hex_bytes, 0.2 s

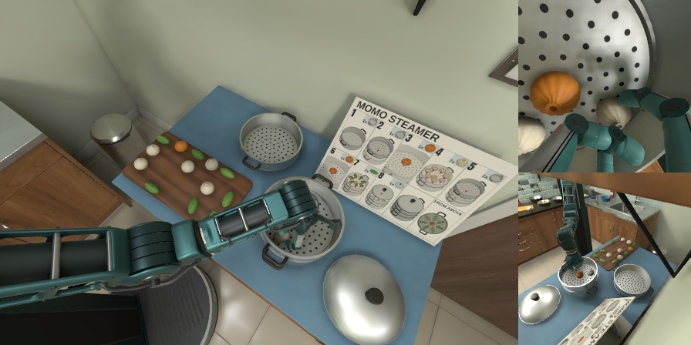R 79 641 174, -18 97 -16, -73 -24 -64, 41, tips 0 29 106, 25 14 152, -25 15 152. Base. Camera 739, 1 87 49, 100 -1 0

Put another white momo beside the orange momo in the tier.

8027FA81C800800800D29800800800800800800800800800800800800
